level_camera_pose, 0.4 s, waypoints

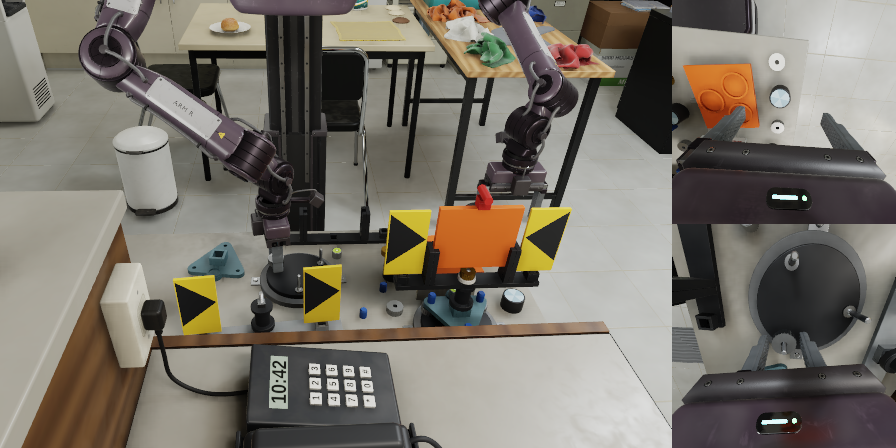R -108 724 879, 0 100 0, 25 0 -97, 44. L 387 651 958, 0 100 0, 100 0 7, 110. Base. Camera 764, 2 58 81, 100 -3 0
R473681470500600500525500403044 L597663490500600500600500507110 B500500500

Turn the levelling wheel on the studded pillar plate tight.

R473681470500600500524500403000 L597663489
